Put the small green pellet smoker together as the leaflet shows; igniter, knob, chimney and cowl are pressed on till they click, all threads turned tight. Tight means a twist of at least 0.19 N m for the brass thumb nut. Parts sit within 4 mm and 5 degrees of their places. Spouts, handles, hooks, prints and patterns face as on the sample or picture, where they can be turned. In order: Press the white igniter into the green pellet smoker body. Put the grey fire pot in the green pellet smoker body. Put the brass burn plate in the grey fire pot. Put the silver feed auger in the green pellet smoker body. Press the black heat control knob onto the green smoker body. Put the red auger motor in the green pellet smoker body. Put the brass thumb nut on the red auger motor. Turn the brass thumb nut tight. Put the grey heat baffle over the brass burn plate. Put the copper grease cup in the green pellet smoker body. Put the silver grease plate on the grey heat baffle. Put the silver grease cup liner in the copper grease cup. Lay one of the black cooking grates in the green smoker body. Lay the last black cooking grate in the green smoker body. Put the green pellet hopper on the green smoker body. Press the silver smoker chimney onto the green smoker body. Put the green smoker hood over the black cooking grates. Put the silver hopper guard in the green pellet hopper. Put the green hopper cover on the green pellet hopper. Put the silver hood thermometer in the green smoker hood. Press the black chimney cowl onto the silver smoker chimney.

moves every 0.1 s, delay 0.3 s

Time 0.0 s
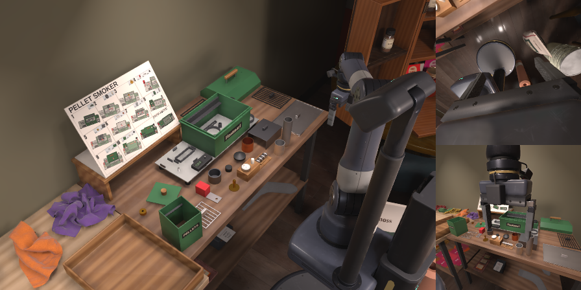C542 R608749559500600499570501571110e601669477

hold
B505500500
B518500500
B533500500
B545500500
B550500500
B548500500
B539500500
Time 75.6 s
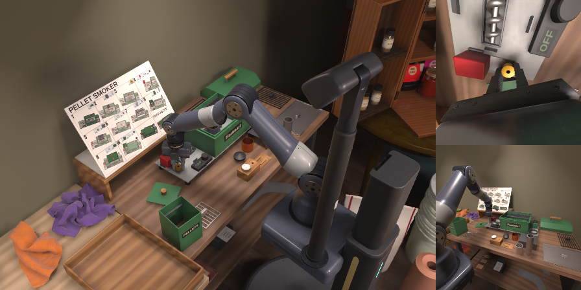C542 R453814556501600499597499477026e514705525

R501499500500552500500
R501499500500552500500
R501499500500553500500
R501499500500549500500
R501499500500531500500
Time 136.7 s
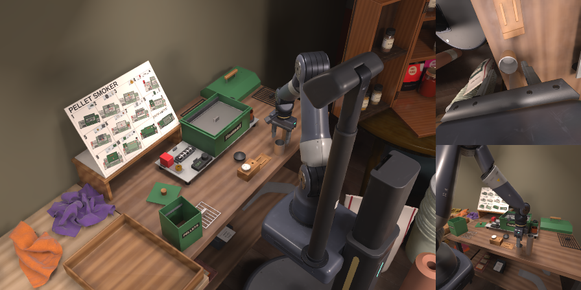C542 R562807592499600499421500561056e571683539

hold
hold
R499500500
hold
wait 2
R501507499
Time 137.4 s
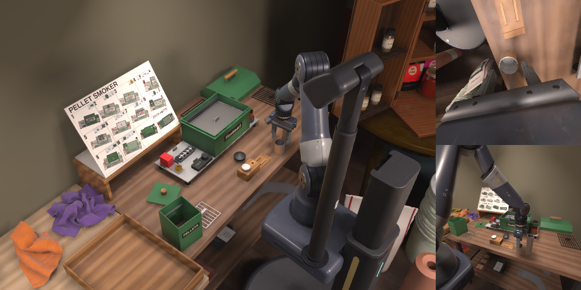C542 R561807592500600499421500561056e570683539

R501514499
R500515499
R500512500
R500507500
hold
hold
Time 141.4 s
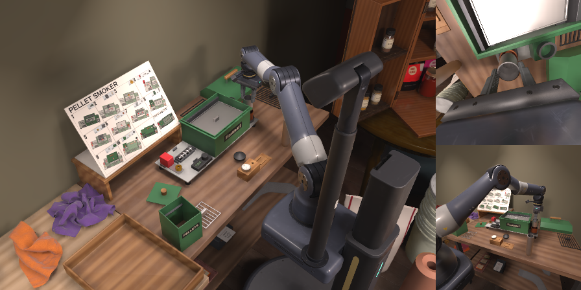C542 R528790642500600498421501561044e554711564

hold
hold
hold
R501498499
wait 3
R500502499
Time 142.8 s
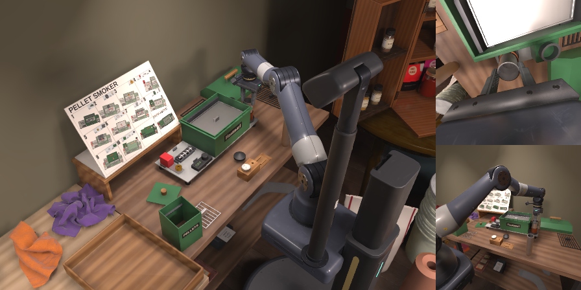C542 R528793642500600499421501561044e554712565

hold
R500503499
R500508499
R501513499
R501515499
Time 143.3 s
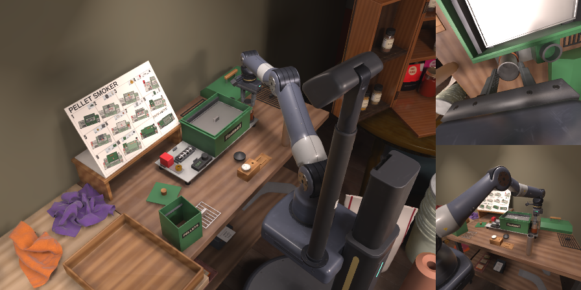C542 R528794642500600499421501561044e554712565

R501514499
R500512500
R500509499
R501507499
R501503499
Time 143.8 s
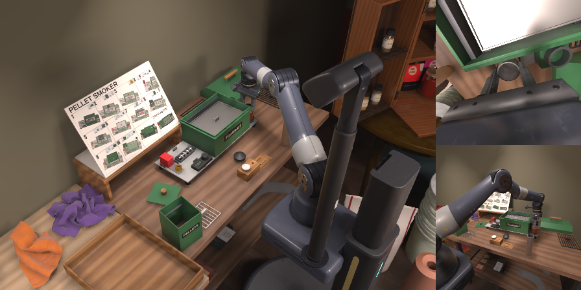C542 R528802642500600499421501561044e553715567

hold
hold
R500500499500500500508
hold
hold
hold
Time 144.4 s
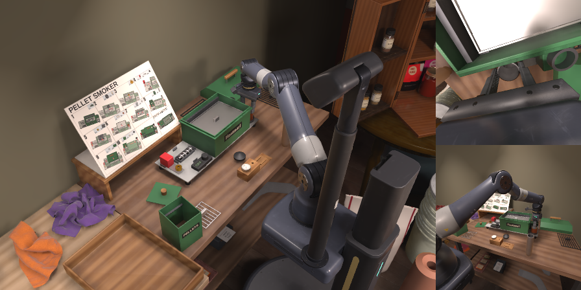C542 R528804642500600499421501561044e553716567

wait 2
R501496499
R501490499e500491500
R501482499e500483500
R500476500e500479500
R500474499e500478499
R500477499e500479499
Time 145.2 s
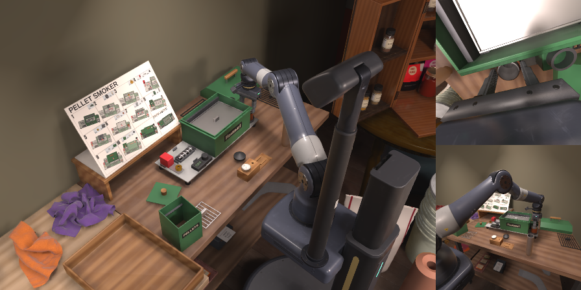C542 R528801642500600499421501561052e553712567

R501479499e500480500
R501481499e500480500
R501484499e500482501
Re499489501
hold
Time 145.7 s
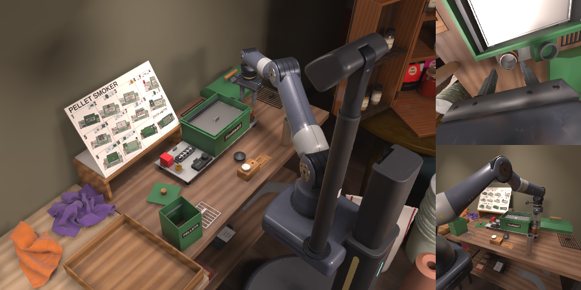C542 R528789642500600499421501561052e553700567

hold
hold
hold
hold
B506499500
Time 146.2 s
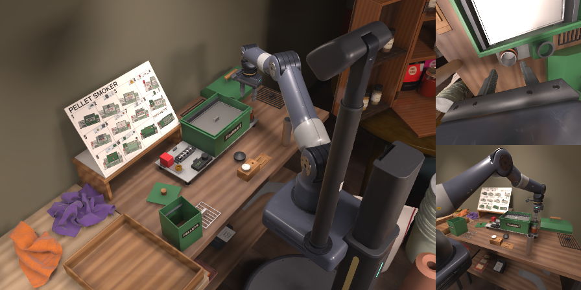C542 R528786642500600499421501561052e553698567

B517497500
B531495500
B543493500
B552491500
B557490500
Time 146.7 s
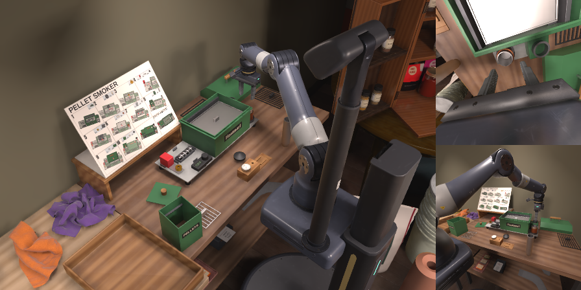C542 R525786647500600499421500561052e549698573

B561490501
B561490501
B556491500
B552491500
B543493500
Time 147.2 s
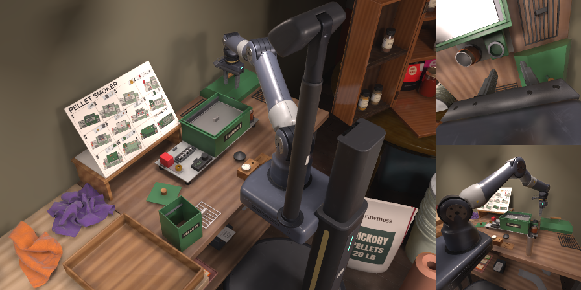C542 R505786673500600499420501561052e531698598

B532495500
R501498498 B519497500
hold
hold
hold
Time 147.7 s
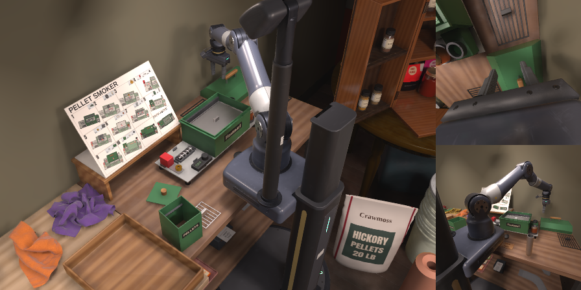C542 R493786691500600499420501561052e518697615

hold
hold
hold
hold
R508500500
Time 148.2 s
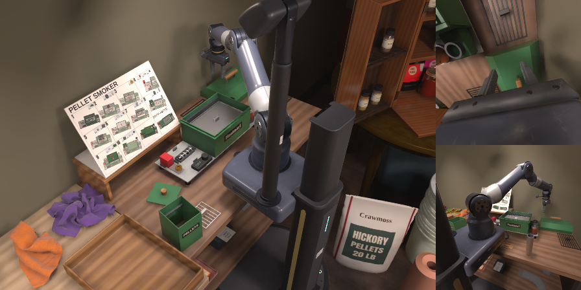C542 R493786690500600499420501561052e518698615

R517501501500500500474
R532506504
R545511505
R550518506
R549522506
R547524506
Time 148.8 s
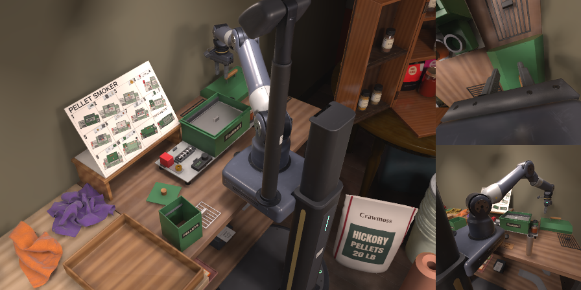C542 R503788692500600499421501561032e524697617

R547524506
R548526505
R548525505
R548525505
R547524506
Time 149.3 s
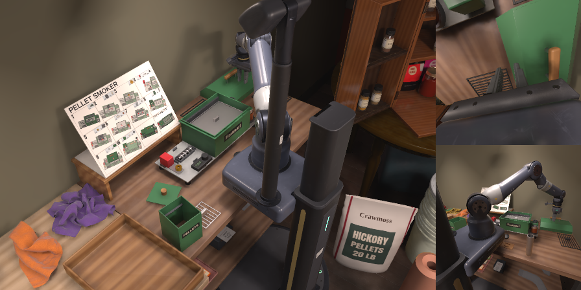C542 R529801695499600498420501561026e537703622

R547522506
R547518506501501500500
R535511504
R522505501
R509501500
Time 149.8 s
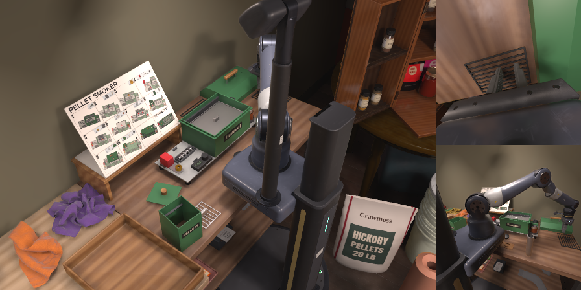C542 R553813698499600498421500561026e549712625

R503500500
hold
hold
hold
hold
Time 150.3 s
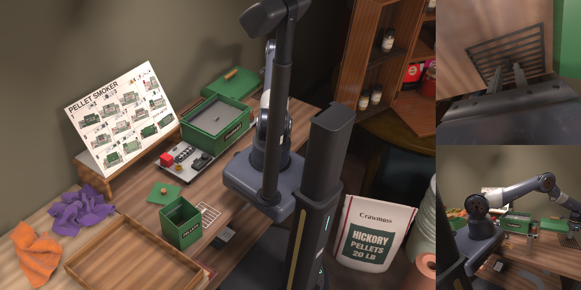C542 R564817699499600499421500561026e555717626

R499499499
R498499499
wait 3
R500503498
R500508498500499499500
R500512498
R500514499
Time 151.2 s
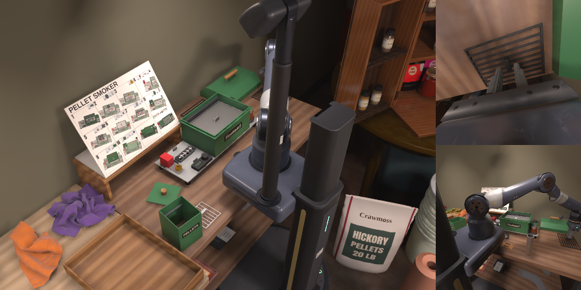C542 R563817699499600499421500561026e554716626

R500512499
R500507499
R500502499
hold
R500500499500500500474
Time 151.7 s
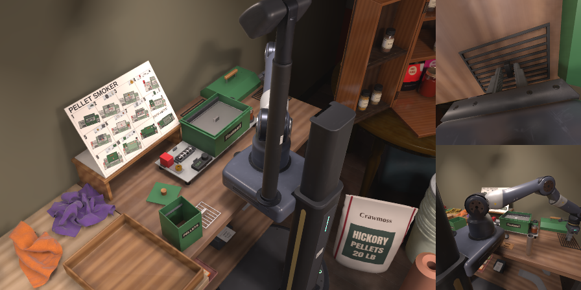C542 R563824699500600499421501561026e554721628

hold
hold
hold
hold
hold
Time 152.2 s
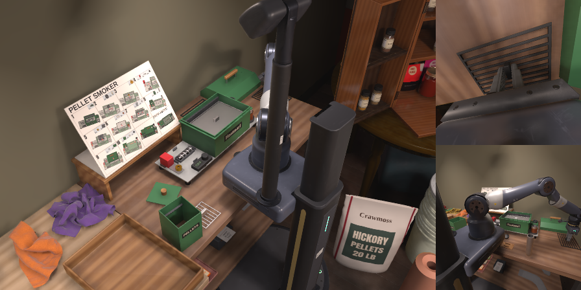C542 R563825699500600499421501561012e554721628

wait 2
R499492499
R498484497
R491469489
R484458480
R478453474
R476457470
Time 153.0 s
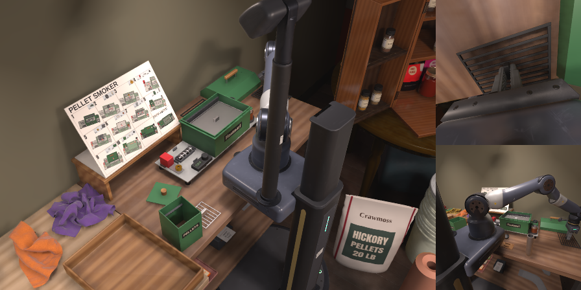C542 R562819697500600499421501561011e553714626

R475459469
R475459469
R474459469
R474460468
R471464466
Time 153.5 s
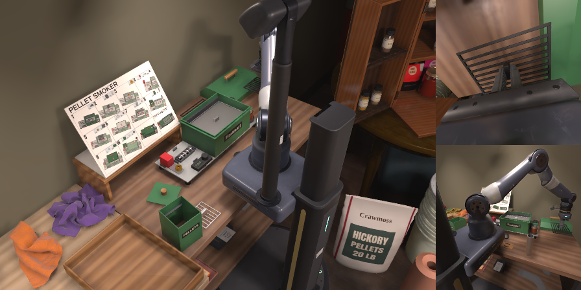C542 R549796682500600499420501561011e546688613

R469471464
R467482461
R466492458
R465497458
R464498458
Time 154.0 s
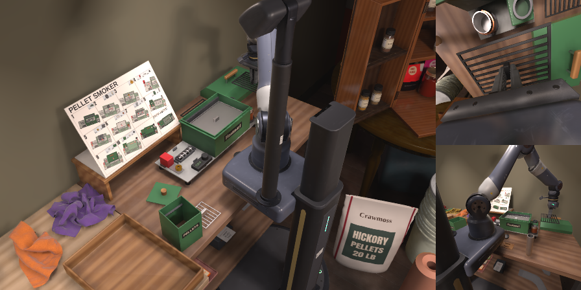C542 R533780664501600499420501561011e538670596

R464498458
R464499457
R465499458
R467501460
R475504470
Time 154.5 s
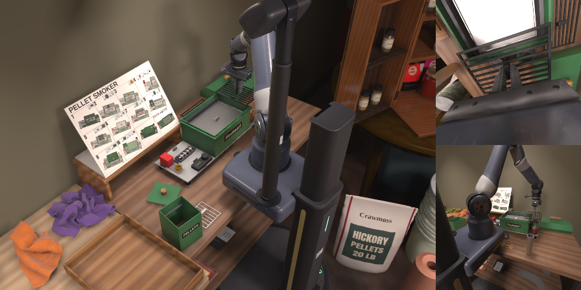C542 R513779641501600499421501561011e530662582

R485507481
R493505491
hold
R500499500500501500500
hold
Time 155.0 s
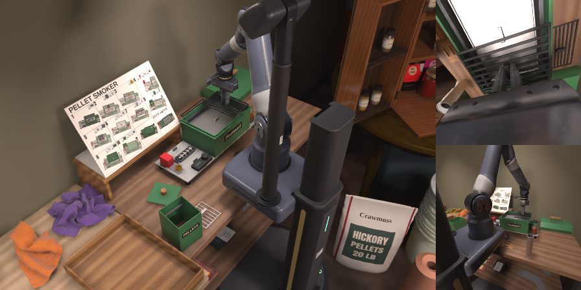C542 R501782627501600499421501561011e525660576

hold
R501498500
hold
R502499500
R502499501
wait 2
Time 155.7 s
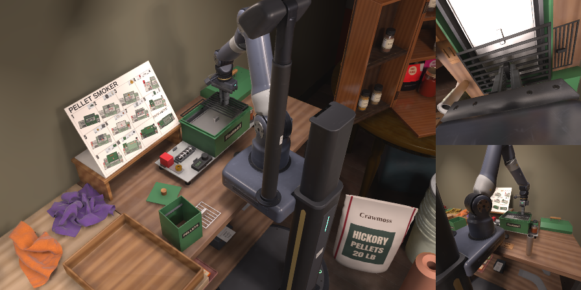C542 R501782627501600499421501561011e525660577

hold
R500501500
R500504500500499500500
R500506500
R500506499
R501507499
